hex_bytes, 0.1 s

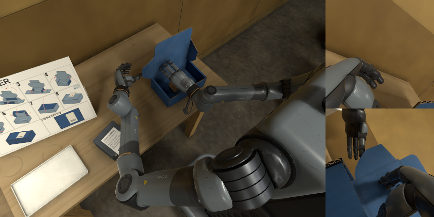R 78 792 604, -33 52 78, -65 -73 21, 92, tips 14 -5 124, 29 103 124, 6 104 125, -18 104 121. L -95 765 600, 59 37 71, 77 1 -64, 52, tips 17 -12 124, 27 -80 125, 6 -81 124, -16 -81 121. Base. Camera 1694, 5 88 47, 100 -5 0

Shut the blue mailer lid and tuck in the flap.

7F980180180E7F78020008077F17F78008008008008008008008008007FE81D7FF7F4801808758800800800800800800800800800800800800800800800
